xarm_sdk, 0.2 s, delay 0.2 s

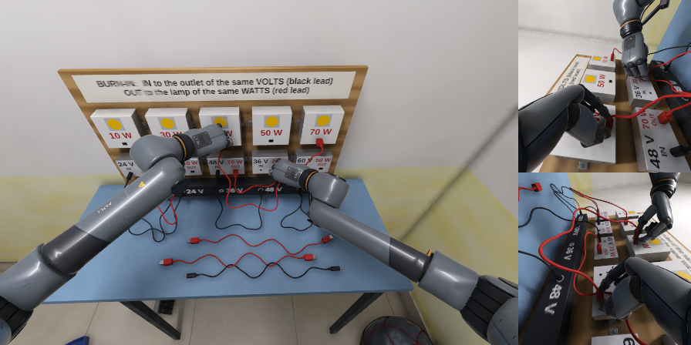R 657 -48 186, 78 10 -62, 15 93 34, 1, tips 12 34 123, 24 58 124, 6 45 64, -14 43 56. L 645 128 310, 78 -5 -63, -24 90 -36, 1, tips 12 -34 123, 25 -58 125, 6 -45 64, -14 -43 56. Base. Camera 120 2 726, 70 2 -71, 3 -100 0
right.set_servo_cartesian([657.0, -48.3, 186.4, 151.4, 45.3, 149.7])
right.set_gripper_position(11)
right.move_thumb(11.6, 33.5, 122.9)
right.move_index(24.5, 57.8, 124.1)
right.move_middle(5.6, 44.6, 63.7)
right.move_ring(-13.6, 43.4, 56.3)
left.set_servo_cartesian([645.2, 127.6, 309.8, -149.9, 43.6, -143.3])
left.set_gripper_position(9)
left.move_thumb(11.7, -34.2, 122.6)
left.move_index(24.5, -58.5, 124.7)
left.move_middle(5.6, -44.9, 63.6)
left.move_ring(-13.6, -42.7, 56.0)
base.move(0.0, 0.0, 0.0)

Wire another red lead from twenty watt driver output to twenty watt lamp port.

right.set_servo_cartesian([658.6, -48.2, 185.4, 151.5, 45.4, 149.9])
right.set_gripper_position(45)
right.move_thumb(16.6, 28.3, 123.5)
right.move_index(25.0, 65.0, 124.7)
right.move_middle(5.6, 44.9, 72.7)
right.move_ring(-13.5, 40.2, 63.6)
left.set_servo_cartesian([646.3, 127.6, 308.8, -149.9, 43.5, -142.8])
left.set_gripper_position(24)
left.move_thumb(11.5, -32.6, 122.7)
left.move_index(24.6, -60.0, 125.0)
left.move_middle(5.6, -44.9, 63.7)
left.move_ring(-13.4, -42.2, 56.0)
base.move(0.3, 0.0, 0.0)
